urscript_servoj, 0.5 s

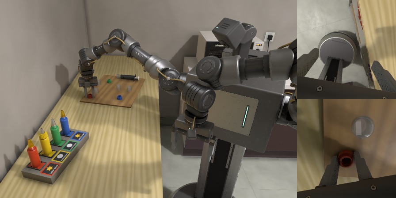R joints 36 118 -94 68 -44 39 20, 14 -846 26, 0 0 -100, -59 81 0, 32. L joints 138 -5 -105 105 -57 41 -154, 384 -45 214, 0 0 -100, 0 -100 0, 110. Torso joints 621. Base. Camera 966 118 742, -76 -43 -49, -50 87 1
servoj([0.6338, 2.0571, -1.6484, 1.1888, -0.7651, 0.6837, 0.3505]) # right
rq_move(181) # right
servoj([2.4049, -0.0856, -1.8316, 1.8348, -0.9861, 0.7096, -2.6862]) # left
rq_move(0) # left
set_torso([0.621])
set_base([0.000, 0.000, 0.0000])

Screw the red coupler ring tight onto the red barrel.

servoj([0.4216, 2.1191, -1.4269, 1.3277, -0.7349, 0.6841, 0.0979]) # right
rq_move(205) # right
servoj([2.4050, -0.0868, -1.8318, 1.8334, -0.9863, 0.7101, -2.6866]) # left
